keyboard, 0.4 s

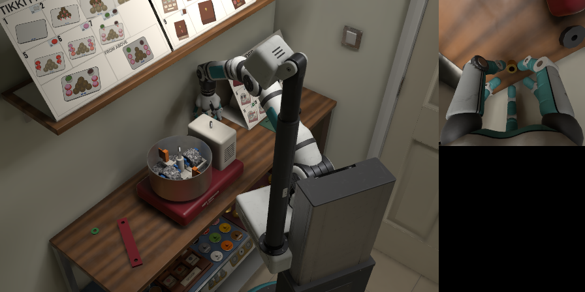R -44 1370 1654, 0 100 -1, -78 1 62, 46, tips 0 -31 147, 29 -9 147, 18 25 147, -19 25 147, -29 -10 146. Base. Camera 2286, 0 68 74, 100 0 0

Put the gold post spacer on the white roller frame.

> d1 f8 s1 x1
